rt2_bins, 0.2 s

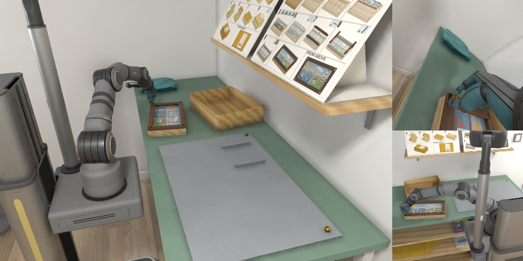R 290 597 55, 3 4 -100, 50 87 5, 2, tips 12 30 104, 14 50 105, 6 38 53. Base. Camera 183 -889 631, 20 87 -45, 97 -24 -3

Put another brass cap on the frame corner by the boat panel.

0 128 128 128 128 128 128 255 128 124 130 127 133 130 128 128 128 128 128 128
